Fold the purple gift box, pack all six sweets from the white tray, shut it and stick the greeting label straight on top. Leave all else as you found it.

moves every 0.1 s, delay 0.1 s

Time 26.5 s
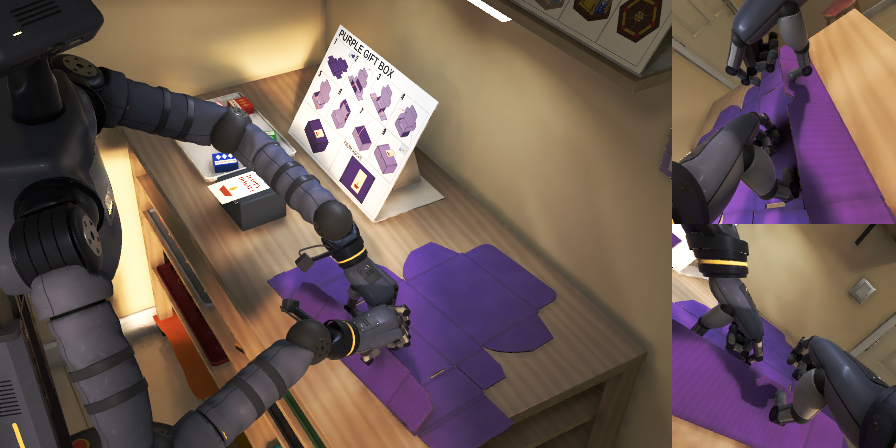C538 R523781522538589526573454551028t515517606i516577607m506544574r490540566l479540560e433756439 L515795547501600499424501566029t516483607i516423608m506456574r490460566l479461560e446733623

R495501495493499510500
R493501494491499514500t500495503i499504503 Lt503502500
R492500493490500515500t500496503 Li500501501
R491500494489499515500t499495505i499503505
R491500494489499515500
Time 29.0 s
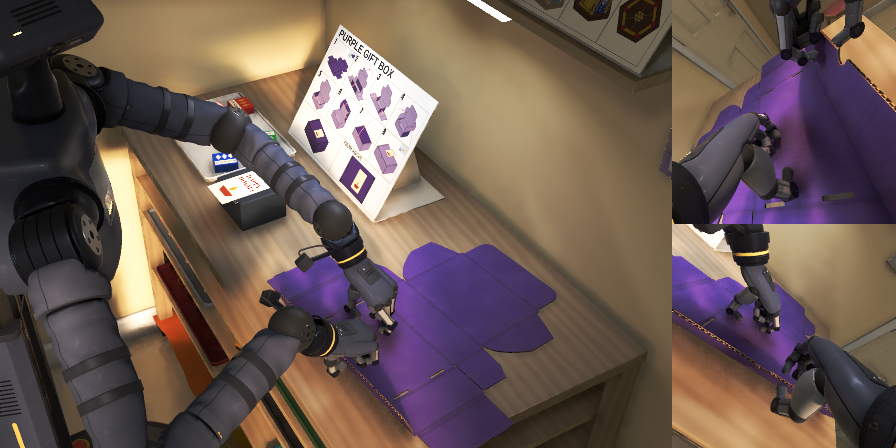C538 R506782511513599509580485558008t517528607i518558608m506544575r490540567l478539560e434745428 L515795547501600499424501565028t515483607i516423608m506456574r490460566l479461560e446733623

Rt500505500i501495500
Rt501502499i501497499r500500499 Lt499501501
Rt501507496i501493495m500500497r500500497l501501498
Rt502514492i503488490l501501497
Rt503520488i504484487m500500497r500500497
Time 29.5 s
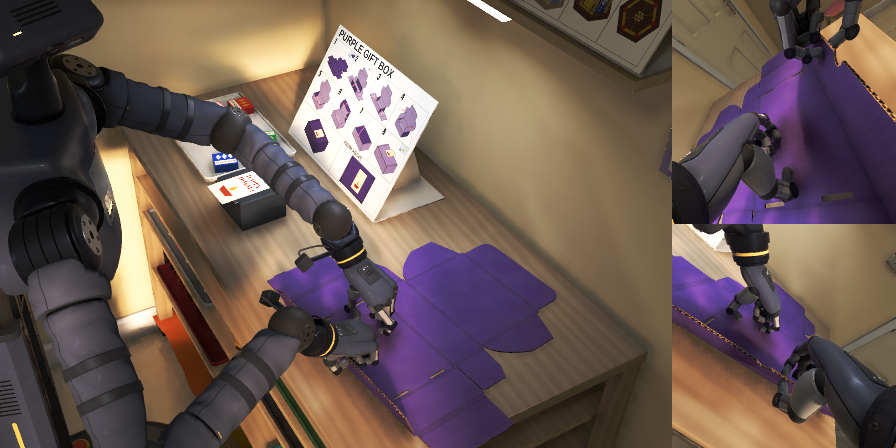C538 R506782511513599509580485558000t518534605i519551606m506544573r490540565l479539559e434745428 L515795547501600499424501565028t515483607i516424608m506456574r490460566l479461560e446733623

Rt502517490m500500497r500500497l501500497
R502501500500500500500t502520488i504482487m500500497r500500497
R501501500m500500497r500500497l500500498
Rm500500497r500500497l500500498
Ri504481486m500500497l500500498
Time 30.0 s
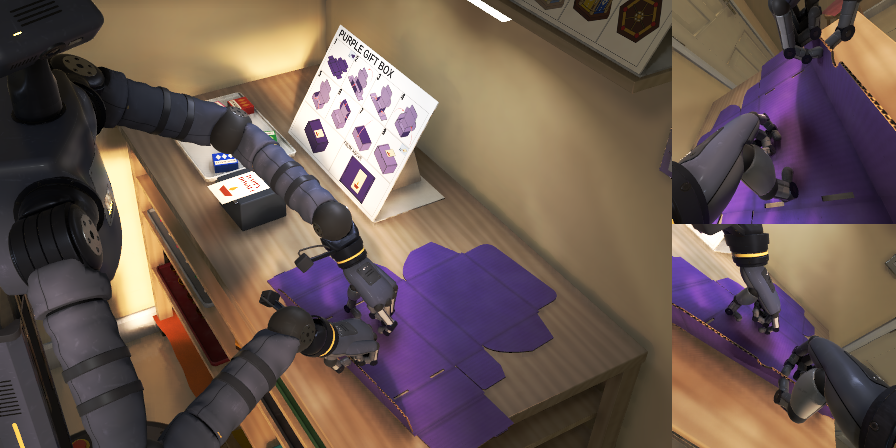C538 R506782511513599509580484558000t518536605i520551606m507544569r490540561l479539555e434745428 L515795547501600499424501565028t515483607i516424608m506456574r490460566l479461560e446733623

Rm500500497r500501497l500501498
L498513502
Rm500500497l500501498 L501500503501498501500t499502501
L503488504501497501500i500502500
Rm500501498r500501499l500501499 L504485503t500501500i500501500
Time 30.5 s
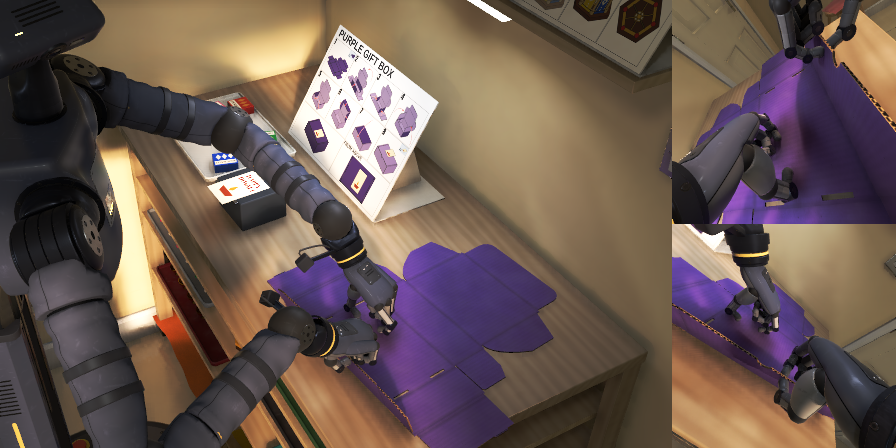C538 R507782511513599510580484558000t518536606i520550606m507544564r490541557l478541552e433745427 L515794548500600500423500564028t514484607i516425608m506456574r490460566l479461560e446733624

Lt501499499i500499499
R499503500 L499498501t502499499
R497503503500502501500r499501499 L499500503500501500500
R493503507500504501500 L499501506500503500500i500499500
R490503510499505501500 L498501508500505500500
